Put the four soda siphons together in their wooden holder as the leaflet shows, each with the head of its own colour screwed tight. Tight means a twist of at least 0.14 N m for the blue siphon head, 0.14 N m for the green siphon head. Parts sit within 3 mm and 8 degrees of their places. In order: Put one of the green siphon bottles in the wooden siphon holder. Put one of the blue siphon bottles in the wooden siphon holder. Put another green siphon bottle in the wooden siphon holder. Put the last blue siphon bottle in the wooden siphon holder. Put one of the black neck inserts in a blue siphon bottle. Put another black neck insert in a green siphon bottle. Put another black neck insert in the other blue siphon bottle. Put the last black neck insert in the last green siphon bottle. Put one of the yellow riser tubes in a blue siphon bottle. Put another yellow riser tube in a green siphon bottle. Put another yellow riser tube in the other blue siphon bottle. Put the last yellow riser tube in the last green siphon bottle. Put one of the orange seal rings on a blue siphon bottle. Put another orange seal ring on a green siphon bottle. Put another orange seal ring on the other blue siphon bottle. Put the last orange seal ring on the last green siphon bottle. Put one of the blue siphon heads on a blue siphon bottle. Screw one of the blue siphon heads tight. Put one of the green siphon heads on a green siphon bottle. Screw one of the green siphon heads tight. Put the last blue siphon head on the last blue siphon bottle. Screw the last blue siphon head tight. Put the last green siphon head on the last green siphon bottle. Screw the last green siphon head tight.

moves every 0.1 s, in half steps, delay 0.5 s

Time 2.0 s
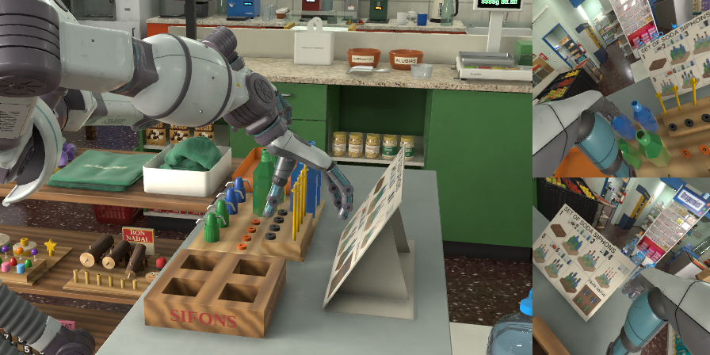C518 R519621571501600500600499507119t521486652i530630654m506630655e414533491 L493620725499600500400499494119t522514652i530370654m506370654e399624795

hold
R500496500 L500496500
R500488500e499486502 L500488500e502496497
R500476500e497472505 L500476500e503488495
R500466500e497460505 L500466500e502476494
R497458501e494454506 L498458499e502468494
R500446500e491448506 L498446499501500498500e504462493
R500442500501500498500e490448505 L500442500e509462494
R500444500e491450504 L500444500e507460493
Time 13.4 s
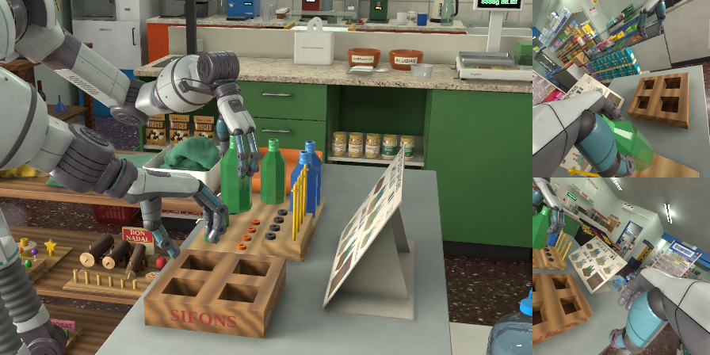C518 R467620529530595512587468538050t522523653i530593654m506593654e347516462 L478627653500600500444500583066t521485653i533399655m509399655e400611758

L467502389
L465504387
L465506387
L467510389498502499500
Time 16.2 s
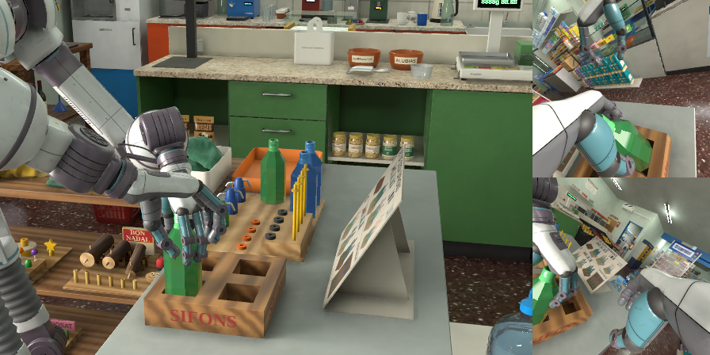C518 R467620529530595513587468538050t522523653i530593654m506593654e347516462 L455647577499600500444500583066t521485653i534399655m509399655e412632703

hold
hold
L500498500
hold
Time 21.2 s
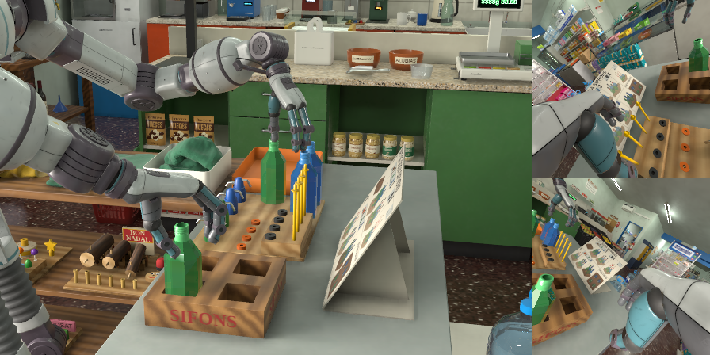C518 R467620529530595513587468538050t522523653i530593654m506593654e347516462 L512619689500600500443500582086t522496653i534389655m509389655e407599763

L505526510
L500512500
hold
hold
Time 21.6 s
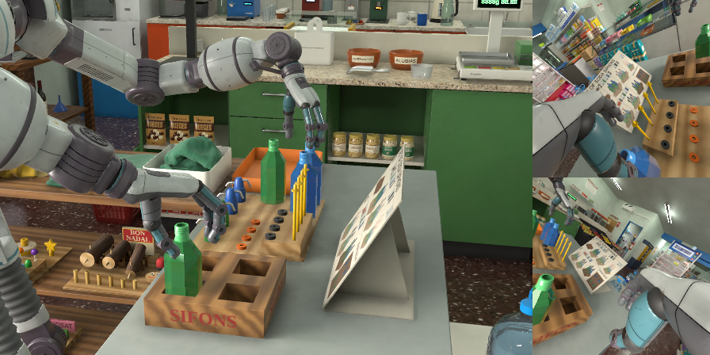C518 R467620529530595513587468538050t522523653i530593654m506593654e347516462 L522624708500600500443500582086t522496653i534389655m509389655e407597765

hold
L500520500
L500542500
L500570500
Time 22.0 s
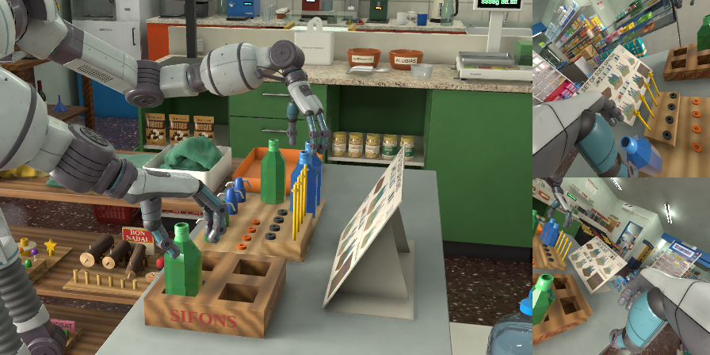C518 R467620529530595513587468538050t522523653i530593654m506593654e347516462 L524629712500600500443500582086t522496653i534389655m509389655e407598764

L500584500
L500584500498500499500
L500572500
L502550501
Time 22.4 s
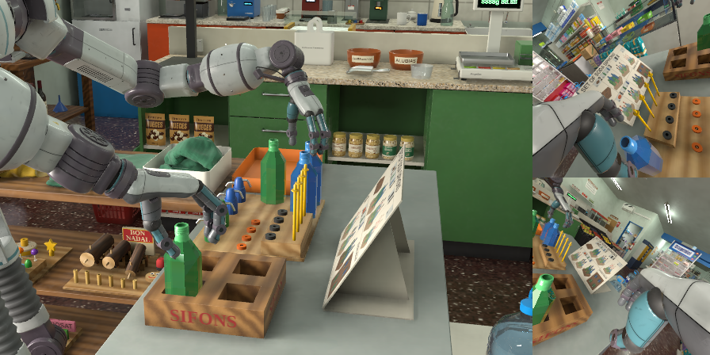C518 R467620529530595513587468538050t522523653i530593654m506593654e347516462 L524630712500600500443500582086t522496653i534389655m509389655e407598764

L500534500
L500516500
hold
hold
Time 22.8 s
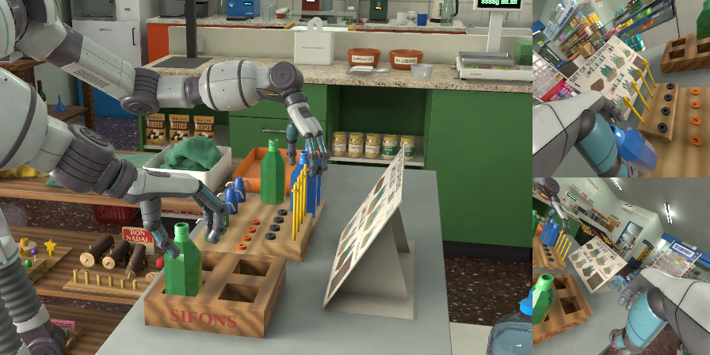C518 R467620529530595513587468538050t522523653i530593654m506593654e347516462 L524646712500600500443500582086t522496653i534389655m509389655e404604761

hold
Lt500496500i500503500m500503500
Lt500494500i500505500m500505500
Li500505500
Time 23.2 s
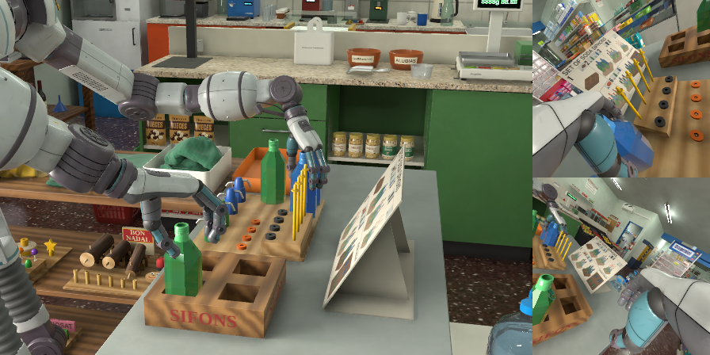C518 R467620529530595513587468538050t522523653i530593654m506593654e347516462 L524654712500600500443500582086t522496653i534389655m509389655e403607760

Lt500495500i500505500m500505500
Lt500495500i500505500m500505500
Lt499495500i500505500m500505500
Lt499495500i500505500m500505500
Lt500495500i500502500m500503499
Lt501484499i499507500m499507499
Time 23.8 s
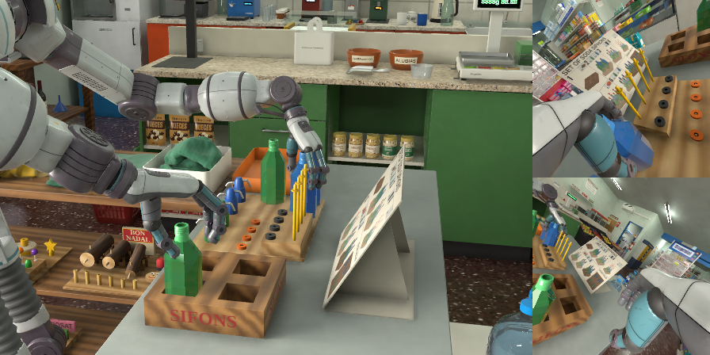C518 R467620529530595513587468538050t522523653i530593654m506593654e347516462 L524654712500600500443500582076t522490653i534394655m509393655e403607760

Lt502473497i499513499m499512498
L500490500t502470496i499514499m499514497
L500472500t502469495i499516498m500516497
L500442500e506474516
L500408500
L500388500
L498386496
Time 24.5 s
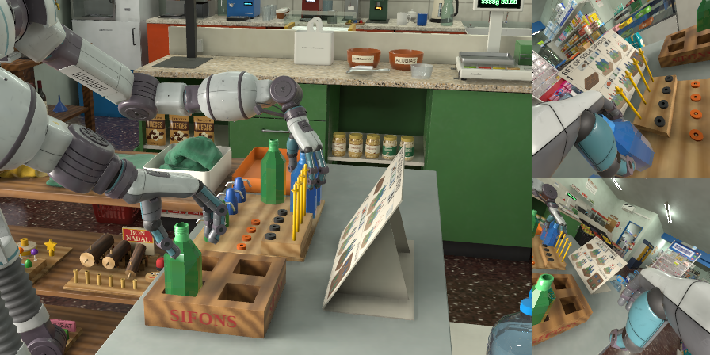C518 R467620529530595513587468538050t522523653i530593654m506593654e347516462 L524654712500600500443500582066t522485653i533399655m509398655e403607760

L497386493
L495386485
L492392469
L485402450
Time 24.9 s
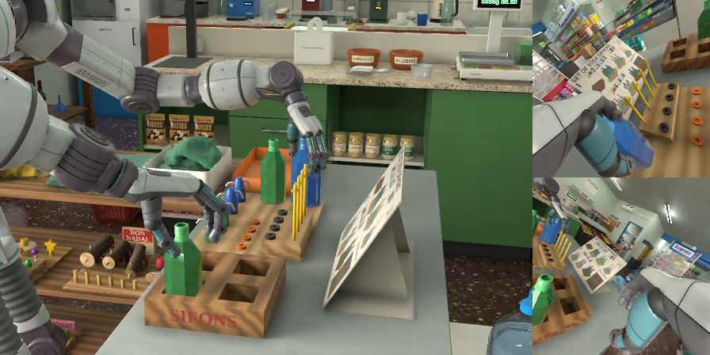C518 R467620529530595513587468538050t522523653i530593654m506593654e346516462 L524641712501600500443500582066t522485653i534399655m509398655e404602763

L479420429
L475440413
L474456400
L471466396
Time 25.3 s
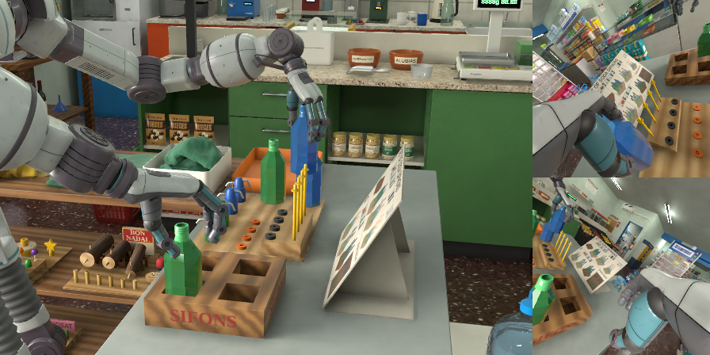C518 R467620529530595513587468538050t522523653i530593654m506593654e347516462 L523618710501600500443500582066t522485653i534399655m509398655e408595765

L470474395
L471478393
L469484392
L469488392
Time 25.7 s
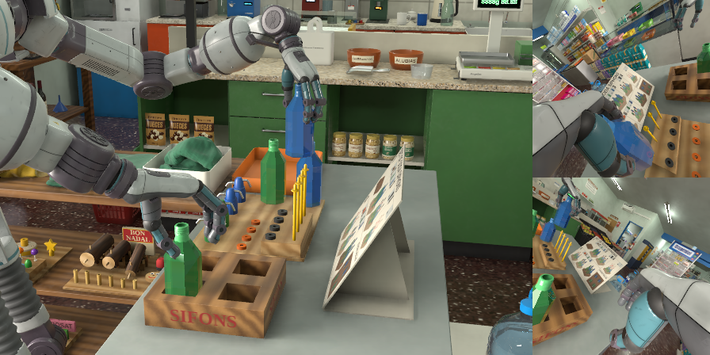C518 R467620529530595512587468538050t522523653i530593654m506593654e347516462 L519603695500600500443500582066t522485653i534399655m509398655e413591763

L469496392499502502500
L469500392
L469504392498502499500
L469508392
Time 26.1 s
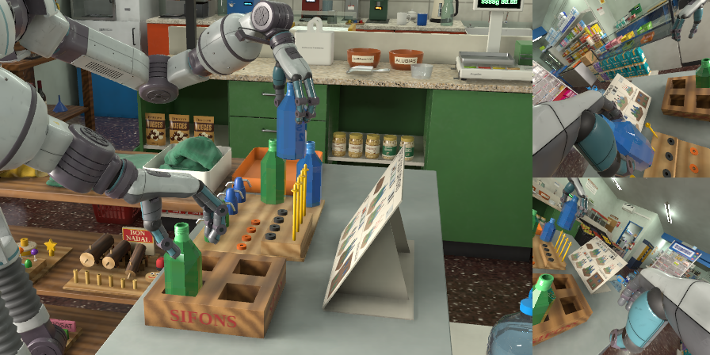C518 R467620529530595512587468538050t522523653i530593654m506593654e347516462 L513598673500600500442500582066t522485653i534399655m509398655e419592757

L470514395e525514447
L470518395
L471522396
L471528396
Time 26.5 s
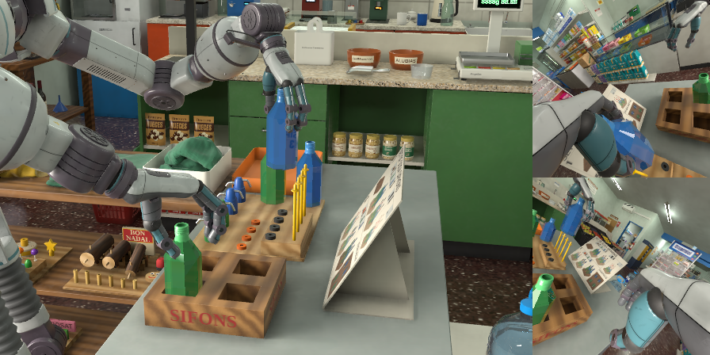C518 R467620529530595512587468538050t522523653i530593654m506593654e347516462 L506598650499600500443500582066t522485653i534399655m509398655e425595747

L470534398
L469536400
L470538402
L472542403
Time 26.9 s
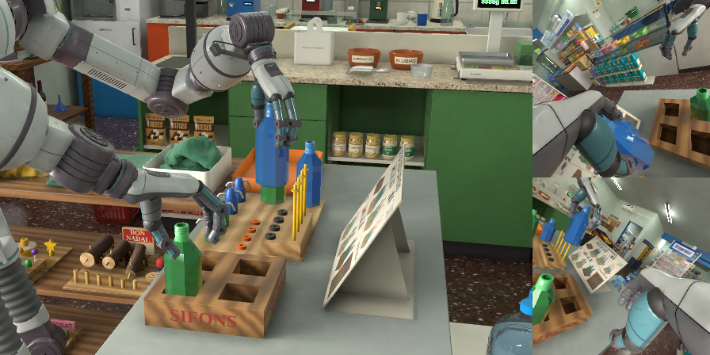C518 R467620529530595512587468538050t522523653i530593654m506593654e347516462 L500602628500600500443500582066t522485653i534399655m510398655e430598735

L473548405
L473550405
L474554410
L474558414
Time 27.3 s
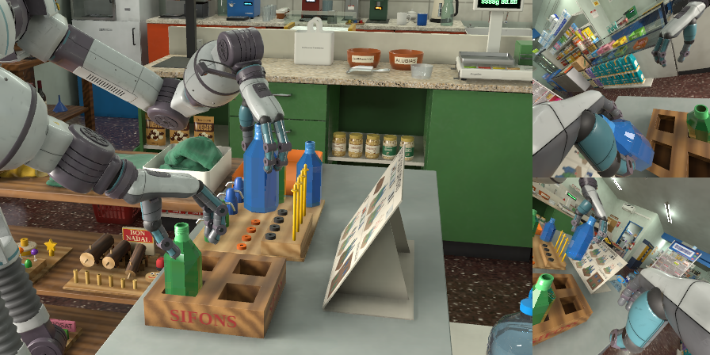C518 R467620529530595512587468538050t522523653i530593654m506593654e347516462 L494609607500600500443500582066t522485653i534399655m510398655e433603721

L478558427
L483556444
L491548466
L495536485
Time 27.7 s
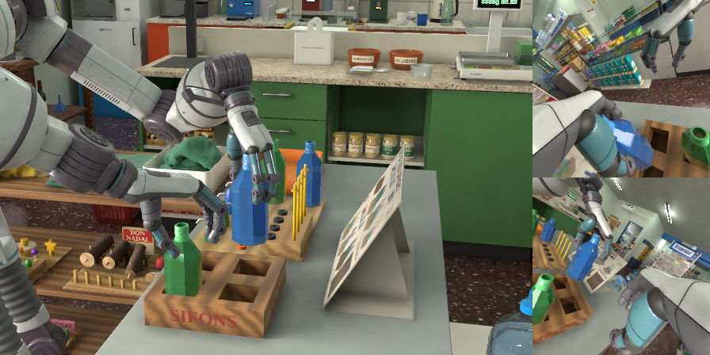C518 R467620529530595512587468538050t522523653i530593654m506593654e347516462 L489620587500600500443500582066t522485653i534399655m510398655e433609707

L498520499
hold
hold
hold
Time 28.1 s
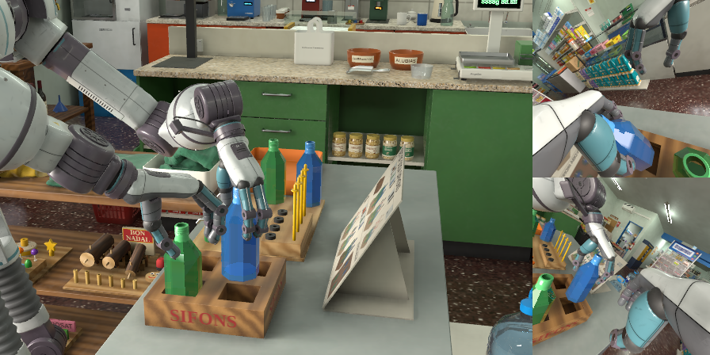C518 R467620529530595513587468538050t522523653i530593654m506593654e347516462 L485632573500600500443500582066t522485653i534399655m510398655e431614696

hold
L498508499502500501500
L498516499
L498520499502498501500
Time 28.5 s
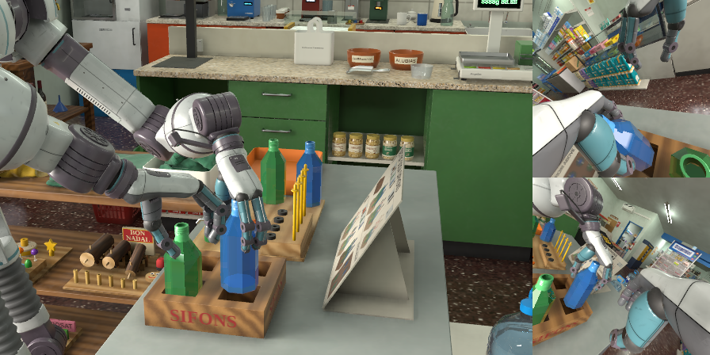C518 R467620529530595513587468538050t522523653i530593654m506593654e347516462 L484637572500600499443501582066t522485653i534399655m510398655e429617695

L500514500
L500516500
L499520502
L499530502
L500538500
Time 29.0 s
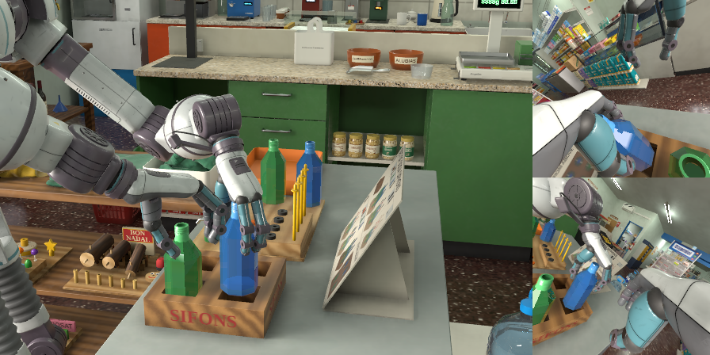C518 R467620529530595513587468538050t522523653i530593654m506593654e347516462 L484639572499600500444500583066t522485653i534399655m510398655e429617694

L500540500
L500534500e491508506
L500524500e496504507
L499512502
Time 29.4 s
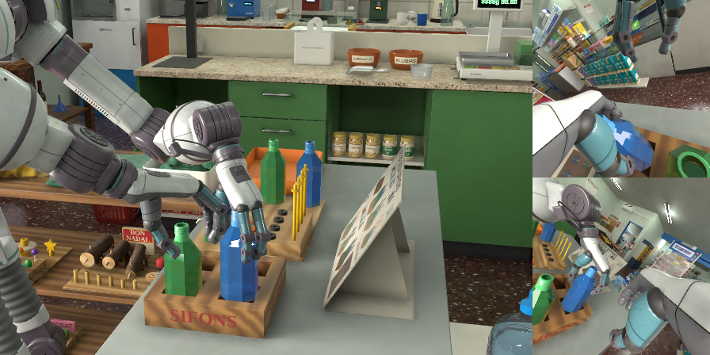C518 R467620529530595513587468538050t522523653i530593654m506593654e347516462 L484643572499600500443499582066t522485653i534399655m510398655e427619694

L497504501
hold
hold
L500496500
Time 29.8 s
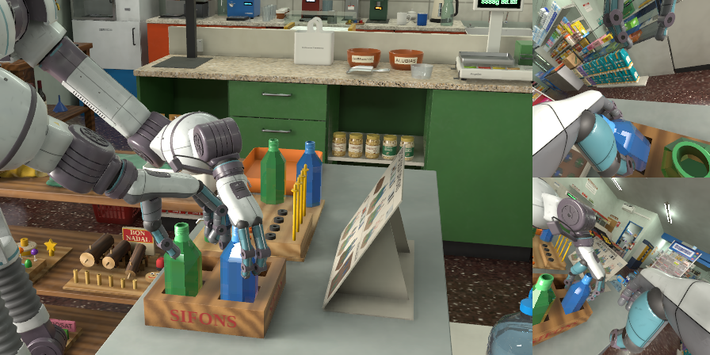C518 R467620529530595513587468538050t522523653i530593654m506593654e347516462 L484651572499600500443499582066t522485653i534399655m510398655e425621695

hold
hold
Lt503469495
L500500500t503474496i499513499m499513498
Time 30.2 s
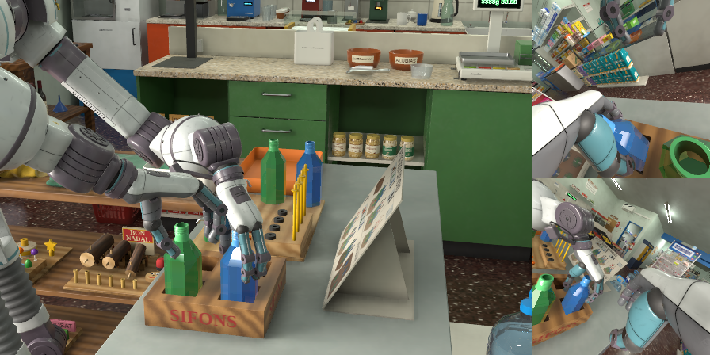C518 R467620529530595513587468538050t522523653i530593654m506593654e347516462 L484653572499600500443500582066t522485653i534399655m510398655e424622695

Lt501489499i500506500m500506499
Lt499500500i500499500m500499500
Lt499500500
Lt499500500i500499500m500499500
Lt499500500m500499500
Lt500502500i500498500m500498500
Lt500506500i500494500m500494500
Lt500509500i500491500m500492500
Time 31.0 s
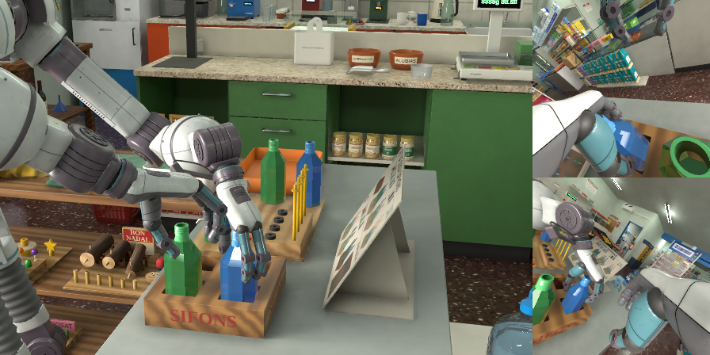C518 R467620529530595513587468538050t522523653i530593654m506593654e347516462 L484653572499600500443500582069t522487654i534398655m509397655e425622695

Lt500506500i500494500m500495500
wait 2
L500498500
L500484500
L500466500
L500434504
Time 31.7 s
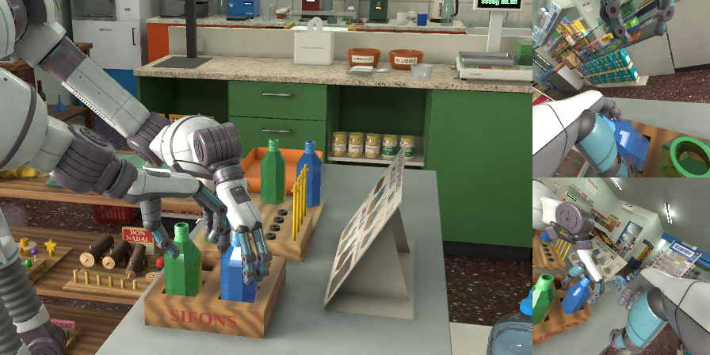C518 R467620529530595513587468538050t522523653i530593654m506593654e347516462 L484653572499600500443499582086t522496654i534389655m510389655e425622695

L501410513
L504402538
L507416566
L512438593
L513454606500502500500
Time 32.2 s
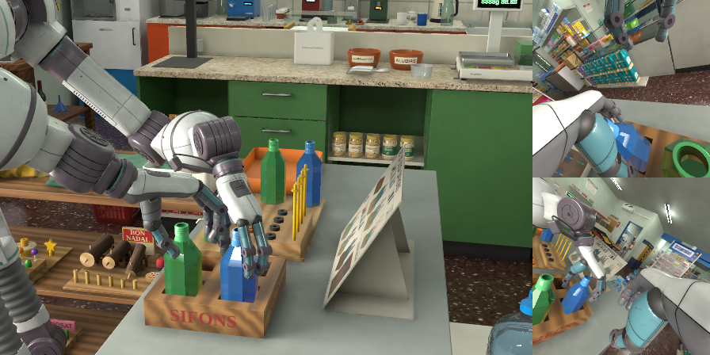C518 R467620529530595513587468538050t522523653i530593654m506593654e347516462 L484648572499600500443499582086t522496654i534389655m510389655e426621695

L513466613
L513470613e486480593
L513476613e483478594
L512478615
